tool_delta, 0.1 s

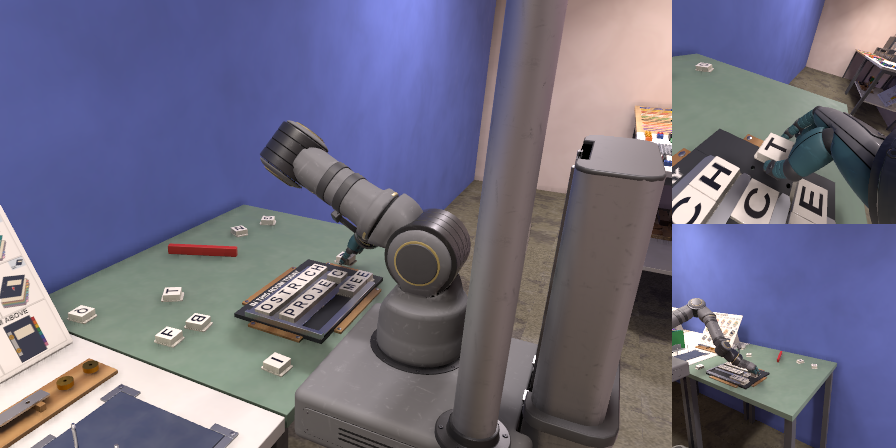R 43 539 1199, -49 84 24, 45 0 89, 20, tips 13 16 104, 12 61 105, 5 37 56. Base. Camera 587, 1 35 93, 100 -3 0

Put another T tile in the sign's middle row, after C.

R495503500500500500484t501512499i502490499m500500500 B500500500
